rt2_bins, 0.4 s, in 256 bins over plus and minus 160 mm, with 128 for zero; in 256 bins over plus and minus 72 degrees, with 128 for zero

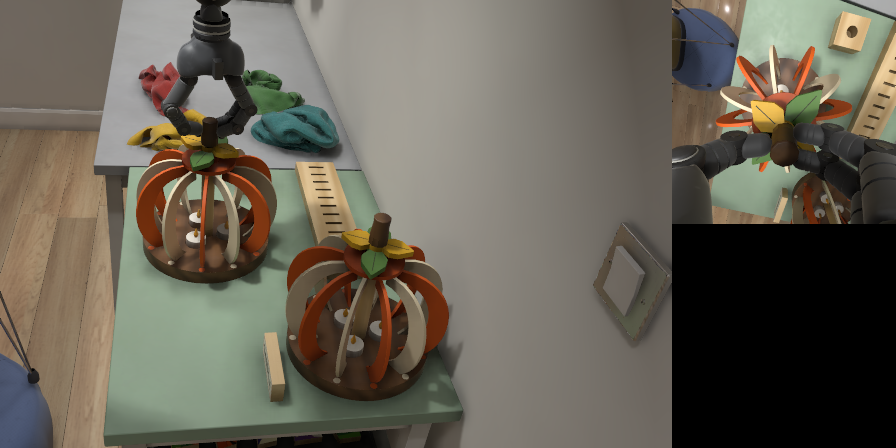R 639 -78 246, 1 1 -100, 98 22 1, 20, tips 0 -24 159, 15 18 160, -15 19 160. Base. Camera 580 -1170 830, 23 79 -57, 97 -19 13

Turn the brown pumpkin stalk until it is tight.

0 128 128 128 127 128 174 205 128 122 129 128 135 129 128 135 129 128 128 128
